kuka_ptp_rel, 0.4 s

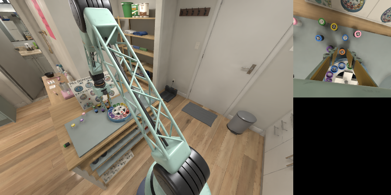R joints 5 45 100 0 35 -10, 821 -64 58, -1 0 -100, 9 -100 0, 42. Torso joints 166. Base. Camera 41 150 746, 55 -54 -64, -70 -71 0

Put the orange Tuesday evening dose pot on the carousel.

PTP_REL {A1 0.00, A2 0.19, A3 0.06, A4 0.00, A5 -0.25, A6 0.00}
